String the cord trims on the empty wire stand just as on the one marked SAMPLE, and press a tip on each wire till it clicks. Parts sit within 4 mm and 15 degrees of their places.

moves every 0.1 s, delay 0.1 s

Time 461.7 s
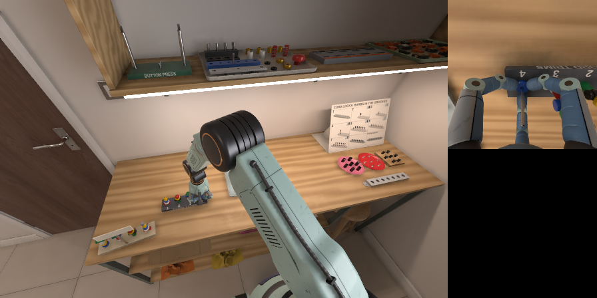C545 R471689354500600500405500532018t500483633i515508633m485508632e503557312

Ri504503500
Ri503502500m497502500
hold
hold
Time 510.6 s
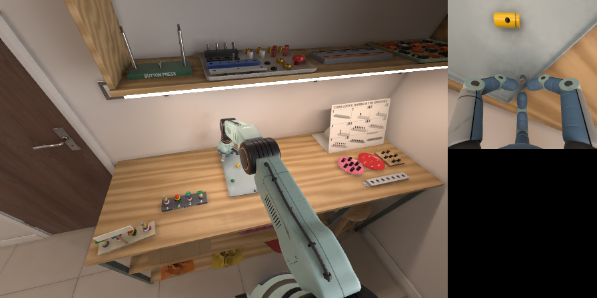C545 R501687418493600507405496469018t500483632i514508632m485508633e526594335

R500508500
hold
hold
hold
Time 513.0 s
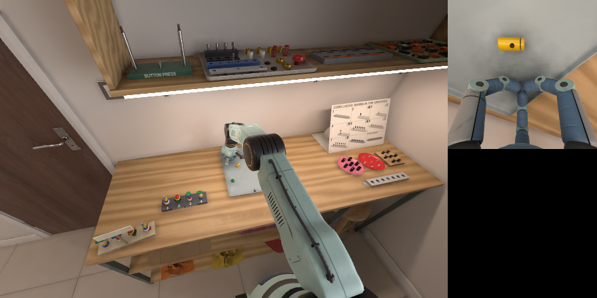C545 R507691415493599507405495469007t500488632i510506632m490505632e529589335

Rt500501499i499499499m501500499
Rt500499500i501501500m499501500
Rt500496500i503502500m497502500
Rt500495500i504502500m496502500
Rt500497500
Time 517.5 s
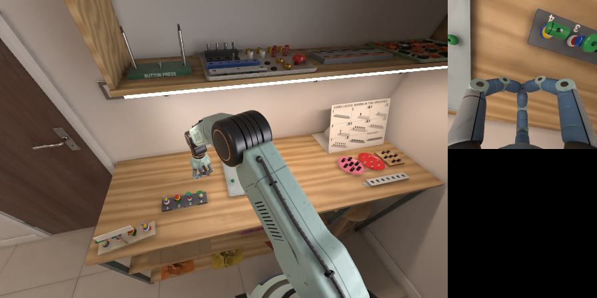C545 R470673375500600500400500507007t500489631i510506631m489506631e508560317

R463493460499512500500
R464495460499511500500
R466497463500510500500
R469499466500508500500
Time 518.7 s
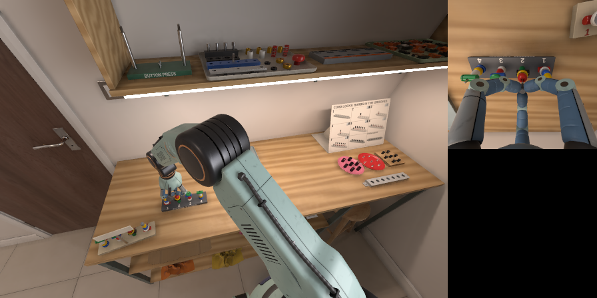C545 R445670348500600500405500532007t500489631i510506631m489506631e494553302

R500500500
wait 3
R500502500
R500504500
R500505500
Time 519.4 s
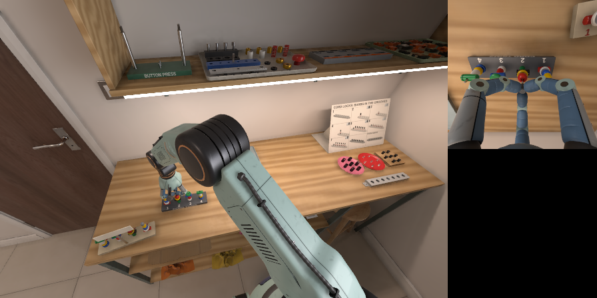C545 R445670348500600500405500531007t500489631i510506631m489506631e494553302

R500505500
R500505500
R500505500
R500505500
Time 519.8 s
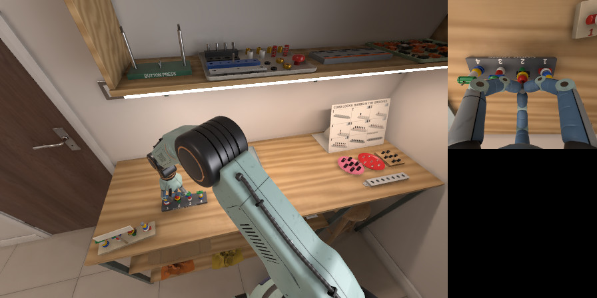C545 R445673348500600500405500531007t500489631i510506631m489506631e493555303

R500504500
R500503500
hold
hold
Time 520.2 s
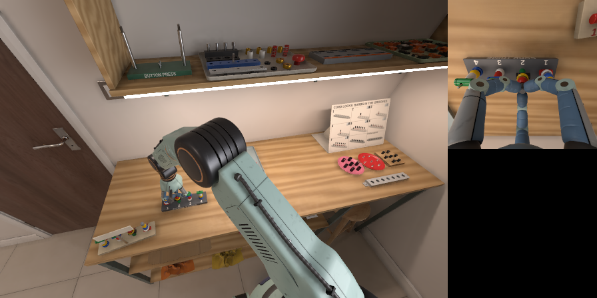C545 R445674348500600500405500531007t500489631i510506631m489506631e493555303

hold
Rt500506496i490495493m509495493
R500502500m510495493
R500503500
R500503500
R500504500
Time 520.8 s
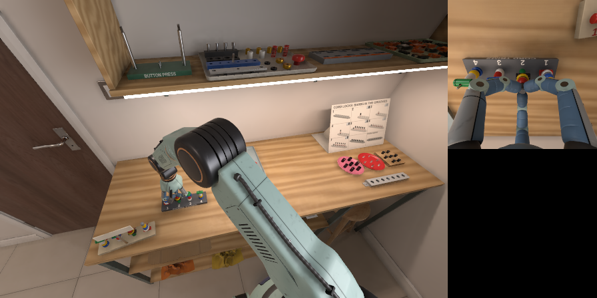C545 R444675348500600500405500531007t500489631i510506631m489506631e493556303

R500505500
R500506500
R500507500
R500500500
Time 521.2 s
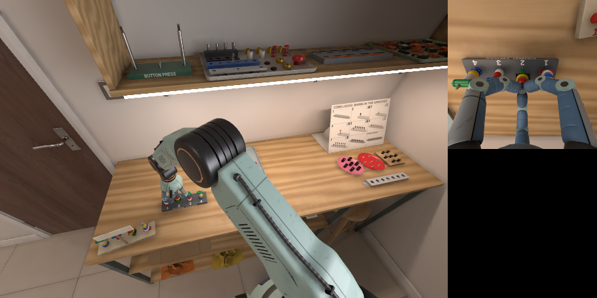C545 R444675349500600500405500531007t500489631i510505631m489506631e493556304

R500500500
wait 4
R500500500
R500499500
R500498500
hold
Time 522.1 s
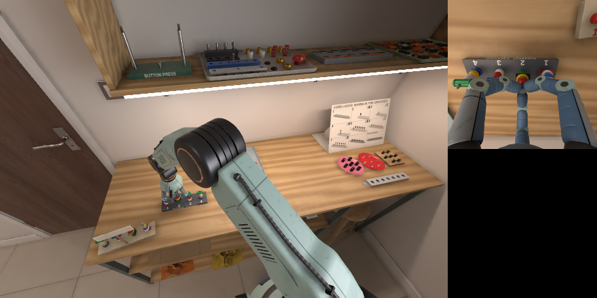C545 R445675348500600500405500531007t500489631i510506631m489506631e493556303

hold
R500499500
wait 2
Rt500503499i495497497m505497497
Rt500499500i499500500m501500500
Rt500498500i502501500m498501500
Rt500497500i503502500m497502500
Rt500498499
hold
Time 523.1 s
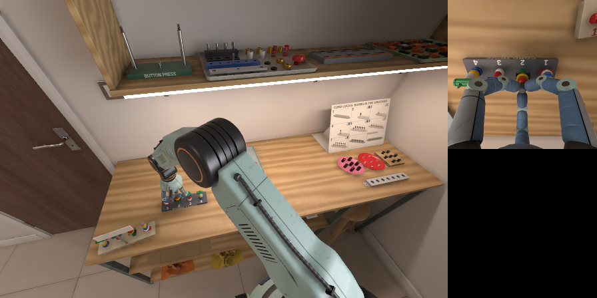C545 R445675348500600500405500531012t500487632i512507632m488507632e493556303

Rt500498500i501501500
Rt500498501i501501500
hold
Rt500499501m499501500
Rm499501501
hold
Ri501500500
R501496500
R501491500
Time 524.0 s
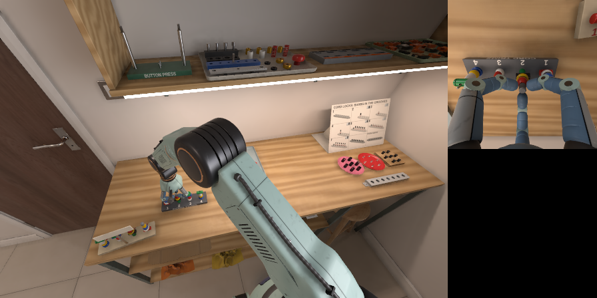C545 R445675348500600500405500531017t500483632i514508632m485509633e493556303

R509486501
R522484504
R535489506
R544498508
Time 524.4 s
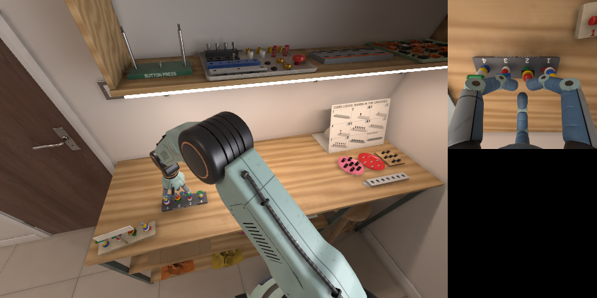C545 R448670349500600500405500531018t500483632i515508632m485509633e497551303

R549505509
R551507509499500500500
R551507509
R550507509
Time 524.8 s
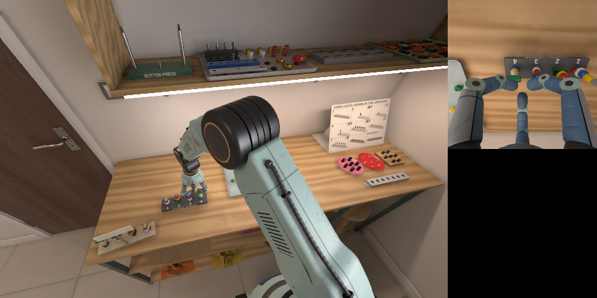C545 R470670352500600499405500531018t500483632i515508632m485509633e507545305

R551508509
R550507509499500500500
R550506509
R550507509
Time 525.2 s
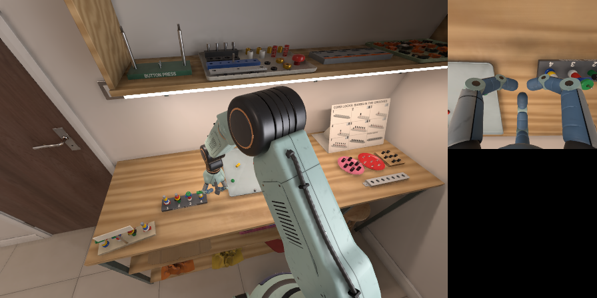C545 R489673356499600499405500531018t500483632i515508632m485509633e518543310

R550507508
R550507509
R551507509499500500500
R550507509
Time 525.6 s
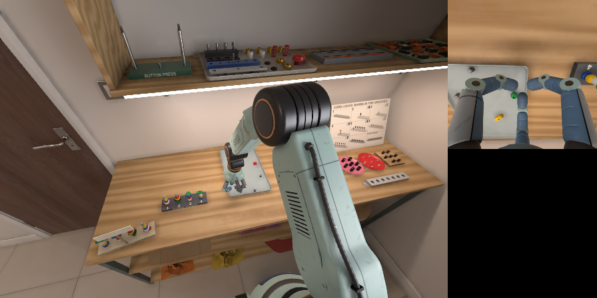C545 R513676360499600498405499531018t500483632i515508632m485509633e529542314

R549507509
R544506508
R535505506
R524503504
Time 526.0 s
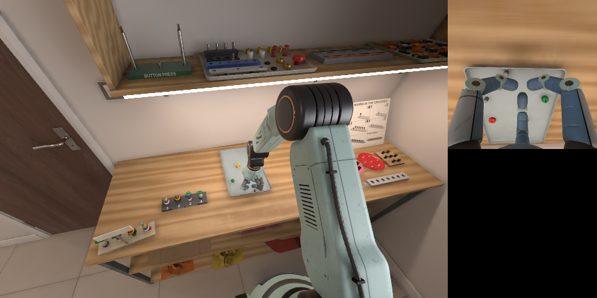C545 R534679363498600497405499531018t500483632i515508632m485509633e540544318

R513502502
R505501501
hold
hold
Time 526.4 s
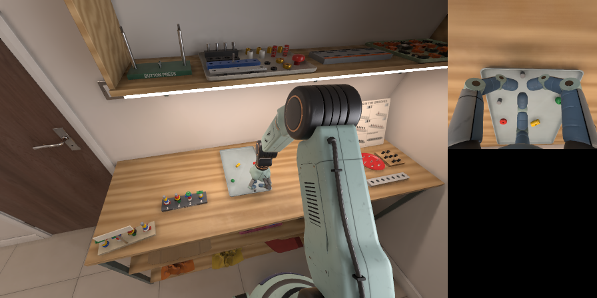C545 R541680364498600497405499531018t500483632i515508632m485509633e544545319

hold
hold
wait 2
R500506500499500499500
R500513500497500499500
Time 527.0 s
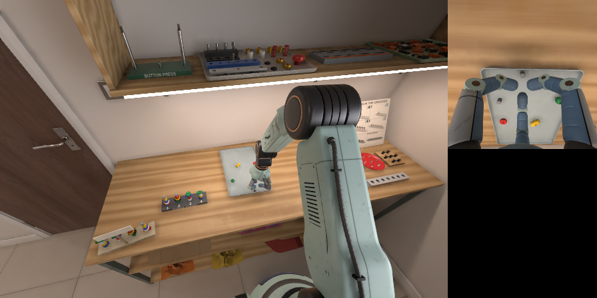C545 R541680364499600497405500531018t500483632i515508632m485509633e544545319

R499519500497500499500
R499521500498500499500
R500518499
R500514500
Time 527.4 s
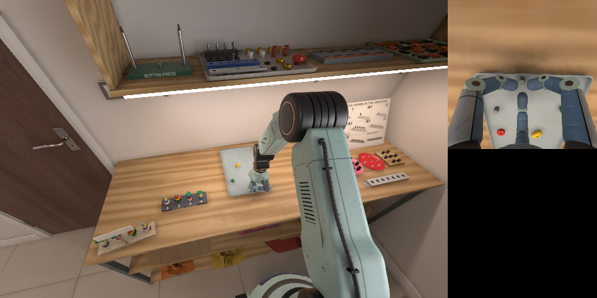C545 R541686364500600493405502531018t500483632i515508632m485509633e543551323

R500507500
R500502500
hold
hold
Rt500505500i496498500m504497500
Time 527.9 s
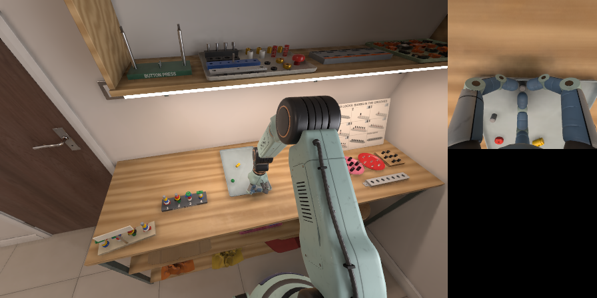C545 R541691364500600493405503531018t500483632i515508632m485509633e543554325

hold
Rt500504500i496498500m505497499
Rt500504500i496498500m505497499
Rt500504500i496498500m505498500
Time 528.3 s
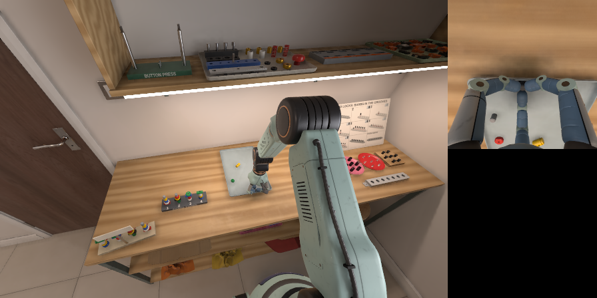C545 R541691364500600493405503531008t500488632i511506632m490506632e543554325

Rt500500499i499500499m501500499
Rt500501498i496498497m503498497
Rt500502498i495497496m504497496
Rm504498497
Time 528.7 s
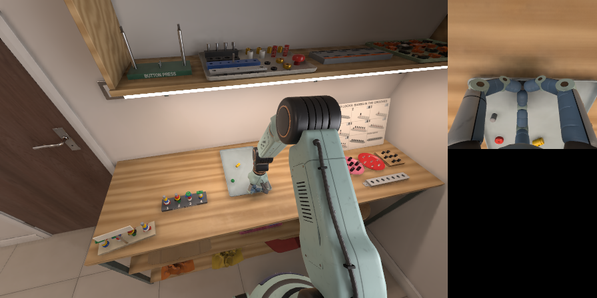C545 R541691364500600493405503531007t500489632i510506632m491505632e543553325

Ri496498497
hold
hold
R500499502
R499498504
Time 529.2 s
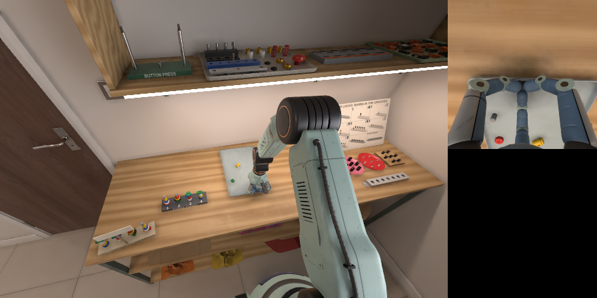C545 R541691364500600493405503531006t500489632i510506632m491505632e543553325

R498498507
R498500510
R499502508
R500503503
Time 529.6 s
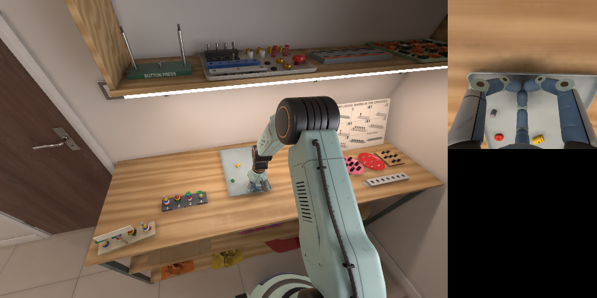C545 R540690367500600493405503531006t500489632i510506632m491505632e543554325

hold
R500501500
hold
hold
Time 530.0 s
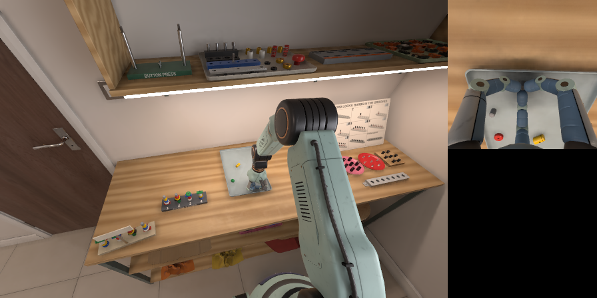C545 R540691368500600493405503531007t500489632i510506632m491505632e543555326

Rt500501499i498499499m502499499
Rt500500501i499500500m501500500
Rt500498500i502501500m498501500
Rt500495500i504502500m496502500
hold
Rm496502500
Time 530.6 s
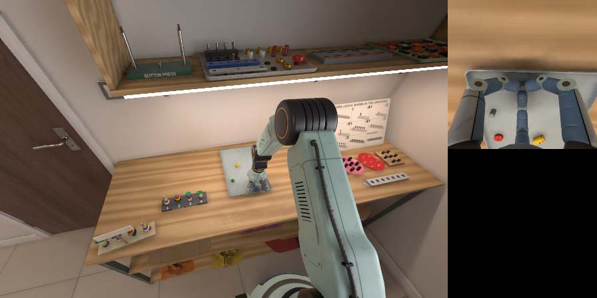C545 R540691368500600493405503531012t500485632i513507632m489506632e543555326

Ri501501500
Rt500499500
hold
hold
R500501499502500500500
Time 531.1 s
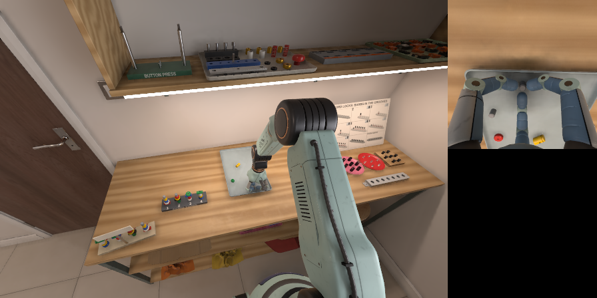C545 R540691368500600493405503531017t500483632i514508632m486508632e543555326

R500502499504500500500
R500502499505500500500
R501502498504500500500
hold
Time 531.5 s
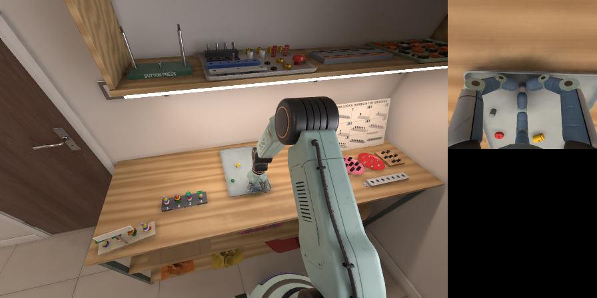C545 R540692368500600499405501531017t500483632i514508632m486508632e543554325

hold
hold
Rt500505500i496498500m504498500
hold
Ri496498500
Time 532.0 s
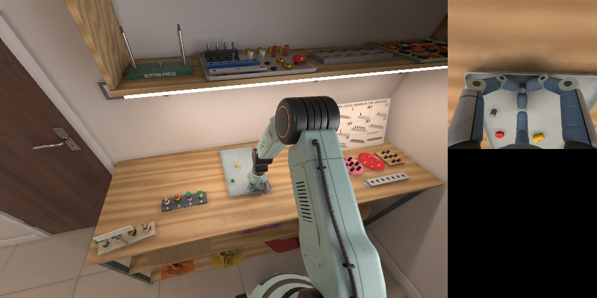C545 R540692367500600499405501531013t500486632i513507632m487507632e543554325

Rt500504500i496497500m504498500
Rt500501499i498499498m502499499
Rt500503497i495497495m505497496
Rt500506495i491495492m509495492
Rm509495493
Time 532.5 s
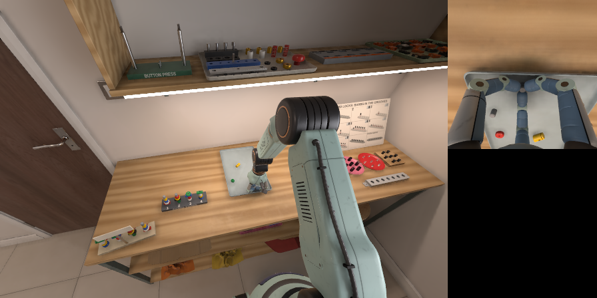C545 R540692367500600499405501531008t500488632i510506632m489506632e543554325

Ri492495495
Rm508496495
hold
hold
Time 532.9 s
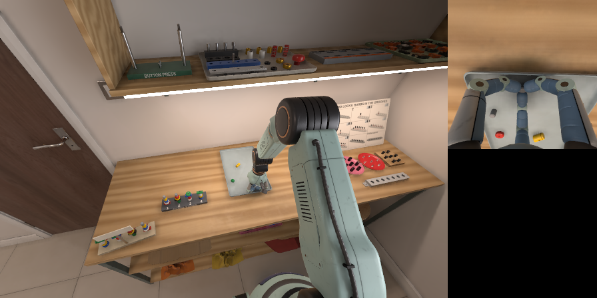C545 R540692367500600499405501531007t500489631i510506632m490506631e543554325

R500494500
R498487500
R490478498
R479474495
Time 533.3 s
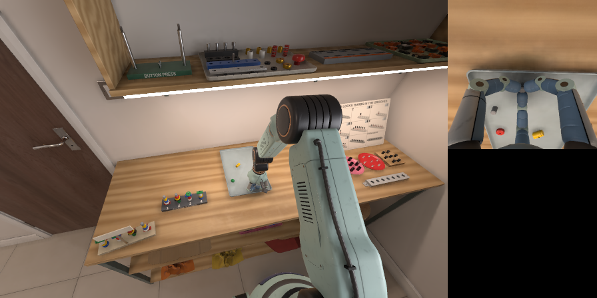C545 R540690367500600499405501531007t500489631i510506632m490506631e543552323

R465478493
R455485491
R451489490
R450490489500500501500
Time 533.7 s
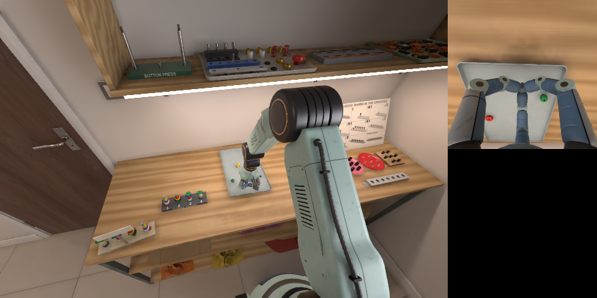C545 R526680365501600500405501531007t500489631i510506632m490506631e535545318

R450490489
R451490490
R450490490
R450490490
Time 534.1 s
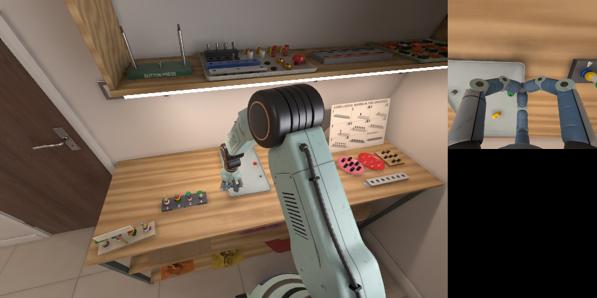C545 R505676360500600500405500531007t500489631i510506632m490506631e524543313

R450490490
R450491489
R450493489
R450495490
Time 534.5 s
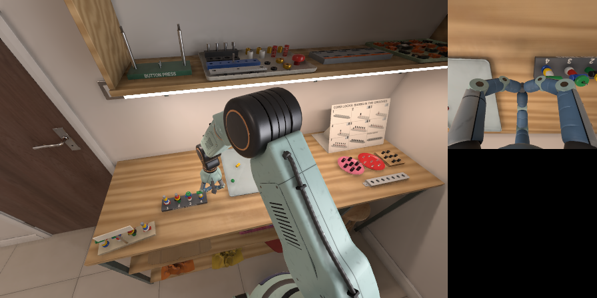C545 R483672356500600500405500531007t500489631i510506632m490506631e513543308

R454498491
R459499491
R469499493
R481500496
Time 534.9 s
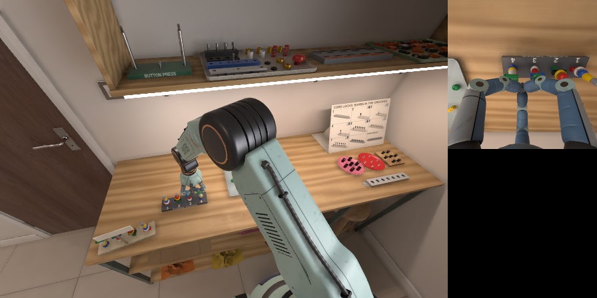C545 R465670353500600500405500531007t500489631i510506632m490506631e504547305

R492500499
R498500500
hold
hold
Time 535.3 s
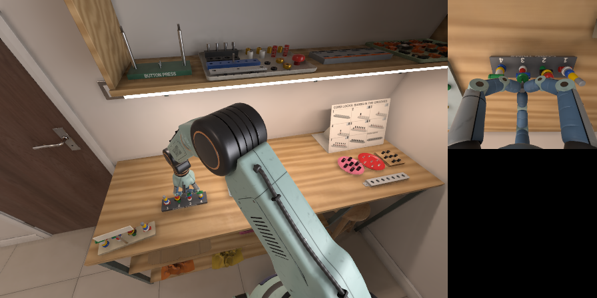C545 R458670351500600500405500531007t500489631i510506632m490506631e501548304

hold
hold
Rt500505497i492495494m507495495
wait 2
R500501500
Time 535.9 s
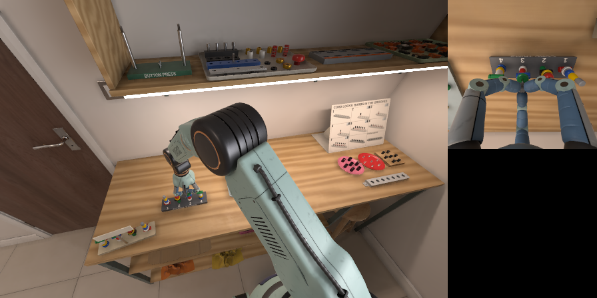C545 R458670351500600500405500531007t500488631i510506632m490505631e501548304

R500502500
R500504500
R500505500
R499505500
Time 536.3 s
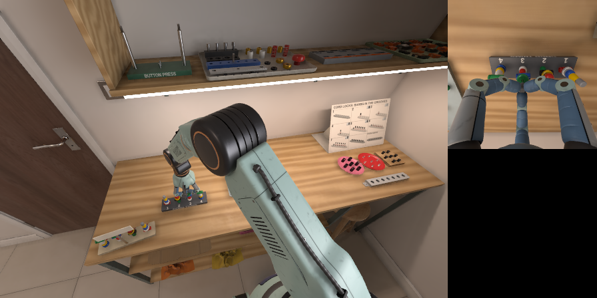C545 R458671351500600500405500531007t500488631i510506632m490505631e501549304

R499505500
R500504500
R500504500
R500503500
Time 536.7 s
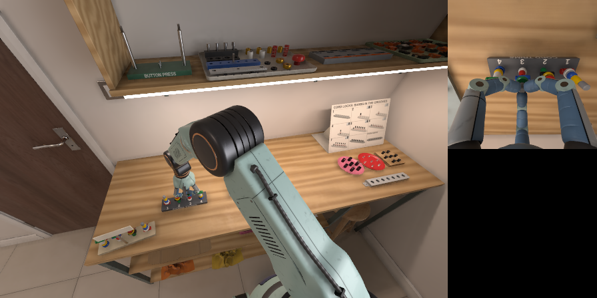C545 R458673351500600500405500531007t500488631i510506632m490505631e500550305

hold
hold
Rt500506497i491495494m508495494
R500501500t500506496i491494493m509494493
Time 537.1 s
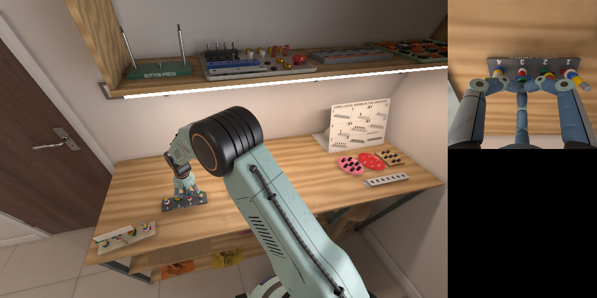C545 R458674351500600500405500531007t500488631i510506632m490505631e500551305

R500503500
R500503500
R501504500
R501505500
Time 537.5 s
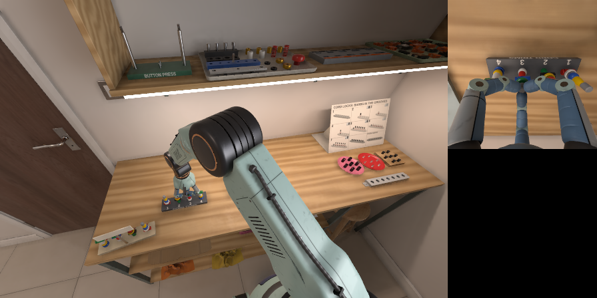C545 R458674351500600500405500531007t500488631i510505631m490505631e500551305

R500505500
R500506500
R501507500
R501508500
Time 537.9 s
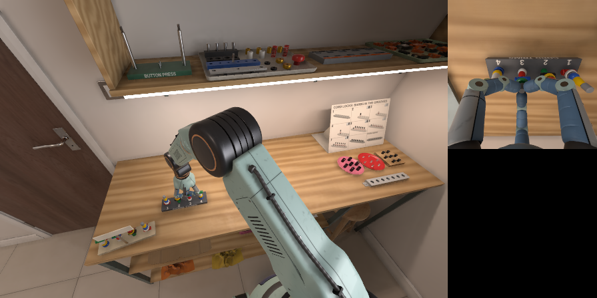C545 R457675351500600500405500531007t500488631i510505631m490505630e499551306

R500500500
hold
hold
hold
